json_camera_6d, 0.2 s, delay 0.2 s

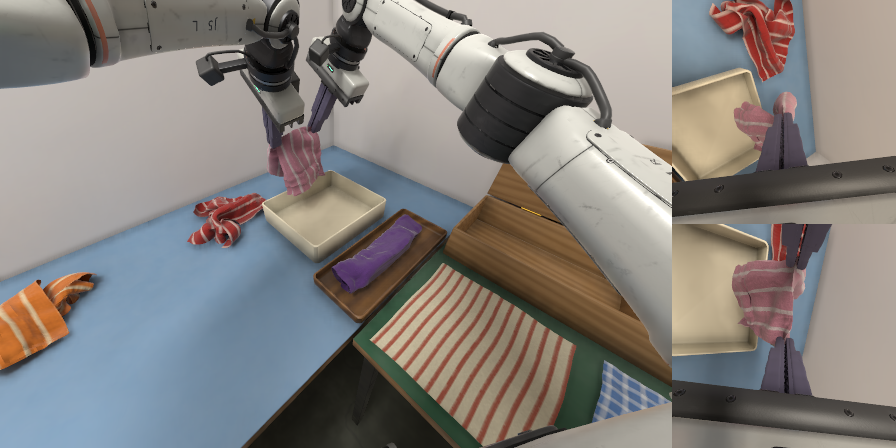R -52 -241 593, -38 41 83, -61 -79 11, 2. L -135 -184 530, -21 27 94, -56 -82 11, 2. Base. Head -15 42. Camera 438, 0 -74 -67
{"right": {"position": [-0.052, -0.241, 0.593], "rotation": [-0.696, 0.464, -0.549, -0.608, -0.786, 0.107], "gripper": 0.002}, "left": {"position": [-0.135, -0.184, 0.530], "rotation": [-0.803, 0.503, -0.319, -0.558, -0.822, 0.110], "gripper": 0.002}, "base": [0.000, 0.000, 0.000], "head": [-0.263, 0.732]}

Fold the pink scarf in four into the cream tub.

{"right": {"position": [-0.055, -0.240, 0.592], "rotation": [-0.696, 0.468, -0.545, -0.613, -0.783, 0.110], "gripper": 0.000}, "left": {"position": [-0.138, -0.184, 0.529], "rotation": [-0.804, 0.503, -0.316, -0.558, -0.822, 0.111], "gripper": 0.000}, "base": [0.000, 0.000, -0.029], "head": [-0.264, 0.732]}
